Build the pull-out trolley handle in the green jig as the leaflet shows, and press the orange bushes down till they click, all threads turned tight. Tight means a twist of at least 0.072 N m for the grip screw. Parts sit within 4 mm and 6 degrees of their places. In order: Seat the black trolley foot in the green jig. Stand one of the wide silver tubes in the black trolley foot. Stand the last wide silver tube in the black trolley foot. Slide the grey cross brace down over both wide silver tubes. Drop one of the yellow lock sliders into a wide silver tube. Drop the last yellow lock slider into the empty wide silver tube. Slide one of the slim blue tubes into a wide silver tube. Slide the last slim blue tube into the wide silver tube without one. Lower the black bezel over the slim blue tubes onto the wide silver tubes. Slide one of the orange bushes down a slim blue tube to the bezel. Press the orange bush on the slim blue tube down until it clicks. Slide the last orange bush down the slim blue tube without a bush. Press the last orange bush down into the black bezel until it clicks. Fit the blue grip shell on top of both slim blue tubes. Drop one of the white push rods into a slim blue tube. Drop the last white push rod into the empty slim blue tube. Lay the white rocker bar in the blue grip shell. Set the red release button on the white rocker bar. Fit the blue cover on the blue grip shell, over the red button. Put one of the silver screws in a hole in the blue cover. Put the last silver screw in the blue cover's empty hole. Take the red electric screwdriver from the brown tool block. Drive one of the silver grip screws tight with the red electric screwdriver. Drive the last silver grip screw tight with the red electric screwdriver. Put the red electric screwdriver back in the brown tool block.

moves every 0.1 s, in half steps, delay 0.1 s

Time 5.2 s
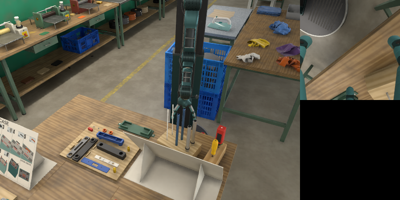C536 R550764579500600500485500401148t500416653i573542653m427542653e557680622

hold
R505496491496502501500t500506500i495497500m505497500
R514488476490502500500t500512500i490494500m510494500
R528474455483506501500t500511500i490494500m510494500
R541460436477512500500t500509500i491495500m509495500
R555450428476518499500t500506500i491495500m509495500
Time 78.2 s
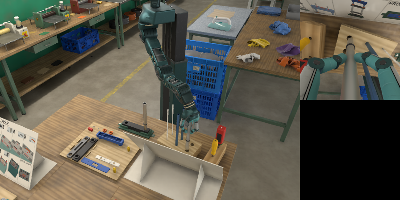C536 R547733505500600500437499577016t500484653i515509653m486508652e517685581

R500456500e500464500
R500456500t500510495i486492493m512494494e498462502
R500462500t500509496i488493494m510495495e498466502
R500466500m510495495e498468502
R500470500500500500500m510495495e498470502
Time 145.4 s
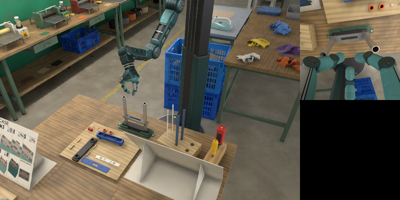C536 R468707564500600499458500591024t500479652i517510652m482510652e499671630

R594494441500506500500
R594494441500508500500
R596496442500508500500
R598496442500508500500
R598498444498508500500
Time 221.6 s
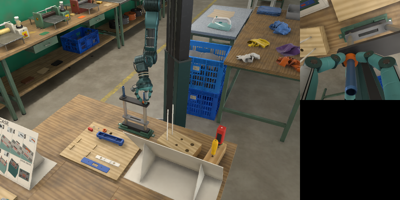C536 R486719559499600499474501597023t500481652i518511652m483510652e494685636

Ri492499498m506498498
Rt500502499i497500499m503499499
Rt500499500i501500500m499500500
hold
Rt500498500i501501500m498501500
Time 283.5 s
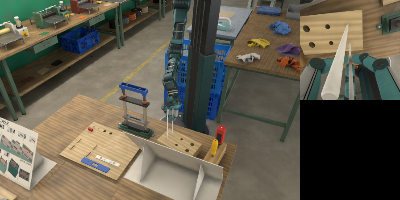C536 R527737538499600500472500596008t500488652i510506653m489506653e536668619

Rt500505500i495497500m505497500
Rt500505500i500500499m500500499
Rt500502499i495497497m505497497
Rt500506496i490494494m510494494
Rt500509494i485491491m515491491
Rt500510494m515491491
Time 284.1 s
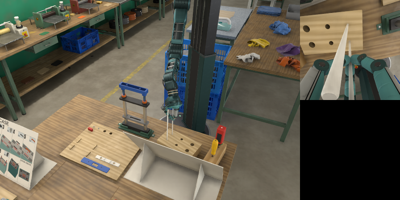C536 R527737538499600500472500596002t500492652i508505653m491505653e536668619

hold
Rt500509495i486492491
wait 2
R500482500
R500458500
R500426500
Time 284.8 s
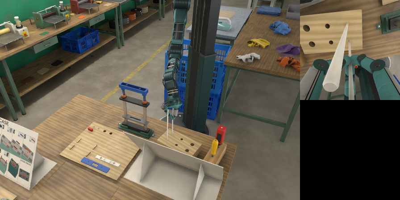C536 R527734539499600500472500596001t500492652i507504652m491505653e536668620

R500404500
R496392501500502500500
R490388503500504500500
R481386507502506500500
R473386508502508498500
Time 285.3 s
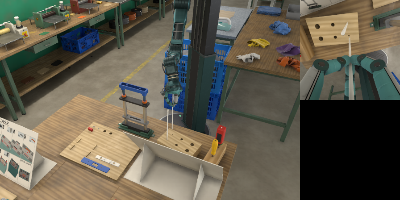C536 R526709539499600499474501596001t500492652i507504652m491505653e536668620

R461388509502510500500
R454392515500512500500
R450396519500514500500
R446400522502516500500
R441400522502516500500
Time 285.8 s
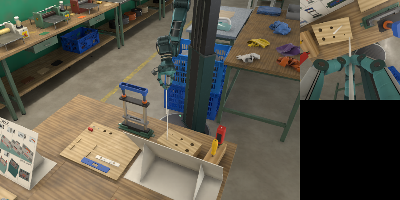C536 R515681543500600499484501599001t500492652i507504652m491505653e530661615

R439404527502516500500
R438406531502518500500
R436408533500518500500
R434412535500518500500
R433418538500518500500
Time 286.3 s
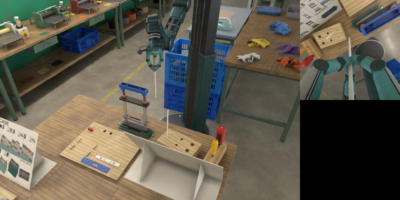C536 R499657550500600499499501600001t500492652i507504652m491505653e519648610

R436432537502518500500i485493491m515492491
R446452534502516500500i485493491m515492491
R463482525500512500500i485493491m515492491
R478506515i485493491m515492491
R491516507500502502500i485493491m515492491
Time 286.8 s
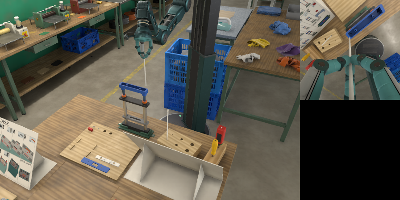C536 R486645559500600499513501599001t500492652i507504652m491505653e509639611

R498514502i485493491m515492491
Ri485493491m515492491
R500504500i485493491m515492491
Ri485493491m515493491
Ri485493491m515493491
R500502500i485493491m515493491
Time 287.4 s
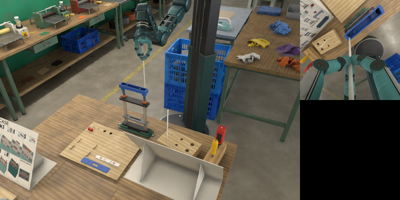C536 R485647559499600500513501599001t500492652i507504652m491505653e508642612

R496514499i485493491m515493491
R494526497i485494491m515493491
R494534497i485494491m515493491
R496532499i485494491m515493491
R498524500i485494491m515493491
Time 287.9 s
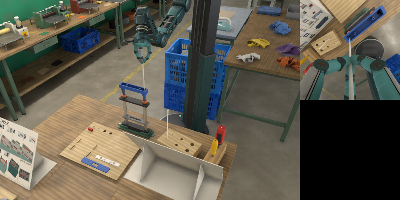C536 R484653559500600500513500599001t500492652i507504652m491505653e509644613

R500516502i485494491m515493491
R500510502i485494491m516493491
R500508500i485494491m516493491
R500506500i485494491m516493491
Ri485494491m515493491
